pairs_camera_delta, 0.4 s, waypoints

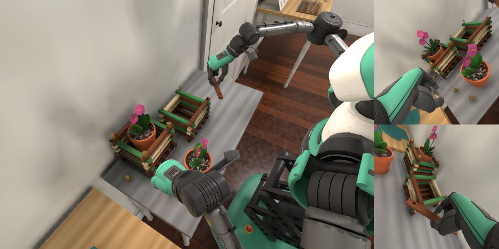R 120 -180 817, -1 62 79, -98 13 -11, 3, tips 15 34 124, 16 59 125, 7 45 62, -10 42 56, -22 42 51. L -29 163 521, 0 61 79, 68 58 -45, 11, tips 15 -28 124, 15 -66 126, 6 -43 74, -10 -40 66, -21 -39 60. Base. Camera 1514, 0 -61 -79

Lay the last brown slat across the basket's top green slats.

R: position x=-111 y=+22 z=-9 rotation rx=+0.2 ry=+17.5 rz=+23.0 grip=-3 thumb thumb_x=+2 thumb_y=+18 thumb_z=-7 index index_x=+3 index_y=-17 index_z=-7 middle middle_x=+0 middle_y=-1 middle_z=+1 ring ring_x=+0 ring_y=+0 ring_z=+0 little little_x=+0 little_y=+0 little_z=+0 | L: position x=+0 y=+0 z=+0 grip=+1 thumb thumb_x=+0 thumb_y=-1 thumb_z=+0 index index_x=+0 index_y=+1 index_z=+0 middle middle_x=+0 middle_y=+0 middle_z=+0 ring ring_x=+0 ring_y=+0 ring_z=+0 little little_x=+0 little_y=+0 little_z=+0 | base forward=+0 left=+0 turn_left=+0.0
